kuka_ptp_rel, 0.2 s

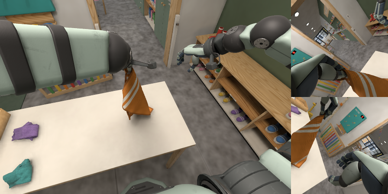R joints 156 66 42 111 48 -15 -69, 501 -289 346, 14 7 -99, 86 48 16, 39, tips 13 13 104, 18 65 105, 4 65 105, -10 66 102. L joints 154 -6 50 101 39 -5 11, 519 -63 371, 21 -7 -97, -96 15 -22, 0, tips 12 -33 106, 18 -43 106, 2 -42 106, -11 -38 102. Torso joints 747. Base. Head -15 52. Camera 126 -22 693, 59 -16 -79, -26 -97 0

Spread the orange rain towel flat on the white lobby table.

R: PTP_REL {A1 -1.34, A2 1.52, A3 0.09, A4 0.58, A5 -1.08, A6 -0.55, A7 -2.39}
R: GRIP(39.6)
L: PTP_REL {A1 0.99, A2 3.82, A3 -0.92, A4 2.56, A5 -3.82, A6 0.49, A7 -6.90}
